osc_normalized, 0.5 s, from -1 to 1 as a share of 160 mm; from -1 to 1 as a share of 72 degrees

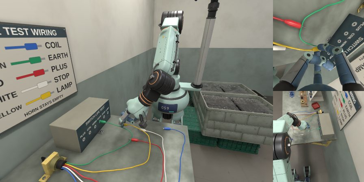R 509 -180 857, 1 -61 -79, -1 -79 61, 16, tips 0 28 101, 10 0 144, -10 1 144. Base. Camera 959 5 1204, -89 -24 -38, -26 97 -2

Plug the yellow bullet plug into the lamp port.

[-0.349, -0.284, -0.006, 0.006, 0.002, -0.008, 0.99, 0.000, 0.000, 0.000, 0.000, 0.000, 0.000, 0.000, 0.000, 0.000, 0.000, 0.000, 0.000]
